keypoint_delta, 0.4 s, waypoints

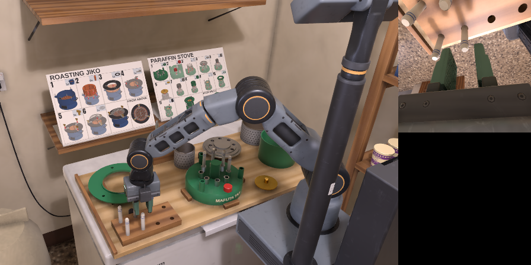R -127 794 876, 0 100 -1, 93 0 36, 28. Base. Camera 925, 3 52 86, 100 -5 0

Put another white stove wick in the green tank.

R500548500 B500500500
